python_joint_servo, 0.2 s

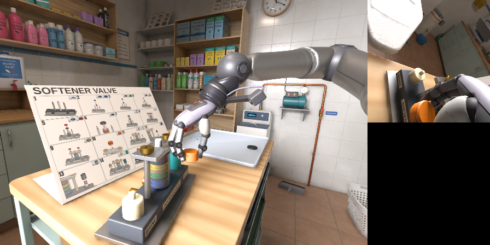R joints 153 69 35 132 -74 -45 3, 396 -120 134, 0 0 -100, 64 77 0, 27, tips 11 18 104, 18 57 105, 4 58 105, -10 51 102. Torso joints 726. Base. Camera 229 191 271, 50 -84 -19, -86 -52 3
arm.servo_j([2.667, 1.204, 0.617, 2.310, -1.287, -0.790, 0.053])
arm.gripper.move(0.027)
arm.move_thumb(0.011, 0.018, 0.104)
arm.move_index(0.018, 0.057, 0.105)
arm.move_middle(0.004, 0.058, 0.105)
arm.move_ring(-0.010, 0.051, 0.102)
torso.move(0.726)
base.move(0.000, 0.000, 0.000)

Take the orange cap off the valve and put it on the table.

arm.servo_j([2.566, 1.322, 0.568, 2.362, -1.233, -0.788, -0.338])
arm.gripper.move(0.011)
arm.move_thumb(0.013, 0.037, 0.100)
arm.move_index(0.017, 0.045, 0.103)
arm.move_middle(0.004, 0.052, 0.103)
